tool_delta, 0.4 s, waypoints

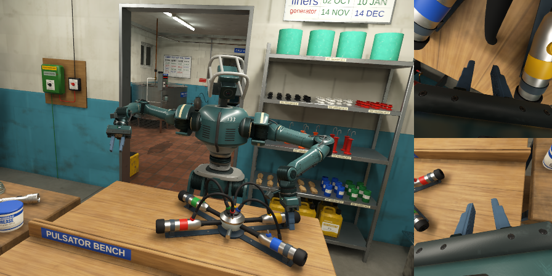R -398 373 1168, 7 71 -70, -99 0 -10, 32. L 381 562 933, 15 96 -21, 4 21 98, 32. Base. Camera 633, 2 24 97, 100 -8 0

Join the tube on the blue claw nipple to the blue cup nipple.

R500500500 L508498495484552497500 B500500500
